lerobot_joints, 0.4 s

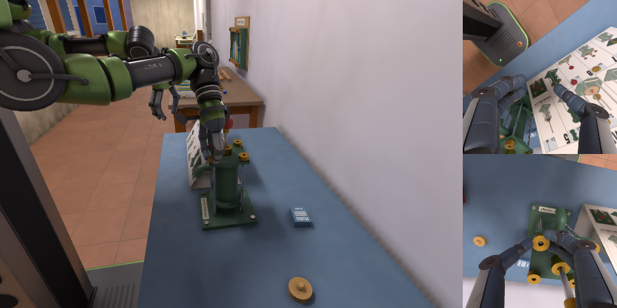R joints -36 7 86 -38 -106 -74, 441 -37 947, 0 1 -100, -23 97 1, 17, tips 0 -18 144, 12 14 145, -12 18 146. L joints -8 -29 123 -35 -72 -119, 320 250 975, 0 0 -100, 66 75 0, 44, tips 0 31 145, 12 -30 147, -12 -30 146. Torso joints 821. Base. Camera 378 -580 1259, 18 86 -49, 98 -20 1
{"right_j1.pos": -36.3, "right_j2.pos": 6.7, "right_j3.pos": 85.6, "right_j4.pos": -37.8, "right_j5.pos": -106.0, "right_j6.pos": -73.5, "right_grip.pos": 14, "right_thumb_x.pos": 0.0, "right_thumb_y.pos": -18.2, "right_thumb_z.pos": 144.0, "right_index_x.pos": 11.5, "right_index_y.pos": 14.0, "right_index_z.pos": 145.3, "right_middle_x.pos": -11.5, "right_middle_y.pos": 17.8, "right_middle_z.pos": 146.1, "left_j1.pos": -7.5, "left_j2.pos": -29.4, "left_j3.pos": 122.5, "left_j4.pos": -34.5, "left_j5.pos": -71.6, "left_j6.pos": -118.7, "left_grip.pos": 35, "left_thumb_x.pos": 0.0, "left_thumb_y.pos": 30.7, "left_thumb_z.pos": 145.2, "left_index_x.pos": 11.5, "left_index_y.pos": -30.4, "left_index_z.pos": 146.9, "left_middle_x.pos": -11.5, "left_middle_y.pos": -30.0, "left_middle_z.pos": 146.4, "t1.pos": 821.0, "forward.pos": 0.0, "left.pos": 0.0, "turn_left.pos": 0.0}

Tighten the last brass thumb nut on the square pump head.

{"right_j1.pos": -36.1, "right_j2.pos": 8.2, "right_j3.pos": 83.9, "right_j4.pos": -37.1, "right_j5.pos": -109.3, "right_j6.pos": -69.2, "right_grip.pos": 2, "right_thumb_x.pos": 0.0, "right_thumb_y.pos": 11.5, "right_thumb_z.pos": 128.1, "right_index_x.pos": 11.5, "right_index_y.pos": -6.0, "right_index_z.pos": 136.3, "right_middle_x.pos": -11.5, "right_middle_y.pos": -8.2, "right_middle_z.pos": 134.1, "left_j1.pos": -7.4, "left_j2.pos": -29.3, "left_j3.pos": 122.5, "left_j4.pos": -34.5, "left_j5.pos": -71.6, "left_j6.pos": -118.8, "left_grip.pos": 35, "left_thumb_x.pos": 0.0, "left_thumb_y.pos": 30.0, "left_thumb_z.pos": 145.0, "left_index_x.pos": 11.5, "left_index_y.pos": -30.4, "left_index_z.pos": 146.8, "left_middle_x.pos": -11.5, "left_middle_y.pos": -29.7, "left_middle_z.pos": 146.3, "t1.pos": 821.0, "forward.pos": -0.1, "left.pos": 0.1, "turn_left.pos": 0.0}
